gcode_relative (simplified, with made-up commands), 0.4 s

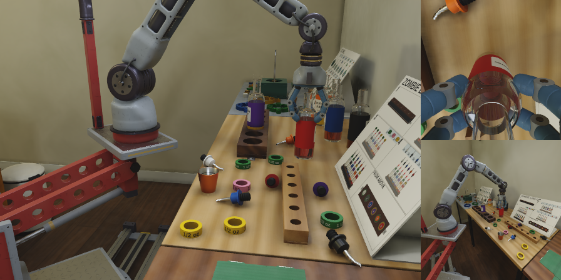R 646 -475 129, 0 -1 -100, 62 -78 1, 39, tips 19 -27 145, 18 28 146, -18 28 146, -18 -26 146. Base. Camera -188 -1155 400, 55 77 -31, 81 -58 -1

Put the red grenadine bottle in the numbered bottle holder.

G91 G1 X-2.0 Y1.9 Z15.2 A0.0 B0.0 C2.5 S24.6
